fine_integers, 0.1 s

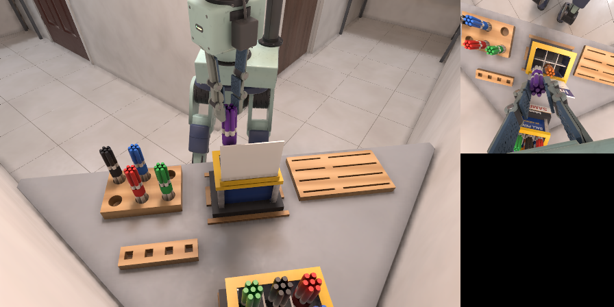R 484 61 320, 0 0 -100, -70 71 0, 26. Base. Camera 887 119 625, -68 -9 -73, -13 99 0
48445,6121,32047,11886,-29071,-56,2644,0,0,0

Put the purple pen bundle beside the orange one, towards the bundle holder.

48445,6121,29247,11892,-29076,-51,0,-11,4,0
